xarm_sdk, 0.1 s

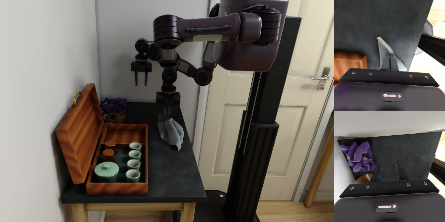R 455 -310 148, 0 0 -100, -100 -1 0, 40. L 330 -52 69, 0 0 -100, -100 0 0, 2. Base. Camera 454 1040 600, -10 -90 -41, -99 8 6
right.set_servo_cartesian([455.3, -310.3, 147.6, -179.9, 0.1, -89.7])
right.set_gripper_position(307)
left.set_servo_cartesian([329.8, -52.2, 69.4, -179.9, -0.1, -90.0])
left.set_gripper_position(17)
base.move(0.0, 0.0, 0.0)

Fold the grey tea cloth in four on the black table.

left.set_servo_cartesian([329.8, -70.4, 56.3, -179.8, -0.3, -90.1])
left.set_gripper_position(0)
